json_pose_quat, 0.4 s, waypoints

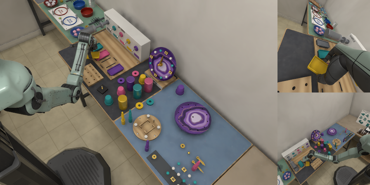R 572 460 74, -1 -7 -100, 58 81 -6, 33, tips 20 20 149, 19 92 150, 8 53 76, -13 51 68. Base. Camera 134 -613 1210, 36 44 -82, 78 -62 1
{"arm": {"position": [0.572, 0.460, 0.074], "rotation": [0.007, 0.305, 0.952, -0.035], "gripper": 0.033, "thumb": [0.020, 0.020, 0.149], "index": [0.019, 0.092, 0.150], "middle": [0.008, 0.053, 0.076], "ring": [-0.013, 0.051, 0.068]}, "base": [0.000, 0.000, 0.000]}

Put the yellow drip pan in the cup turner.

{"arm": {"position": [0.630, 0.395, 0.071], "rotation": [0.004, 0.106, 0.994, -0.025], "gripper": 0.018, "thumb": [0.021, 0.036, 0.146], "index": [0.022, 0.076, 0.147], "middle": [0.008, 0.053, 0.077]}, "base": [0.000, 0.000, -0.001]}
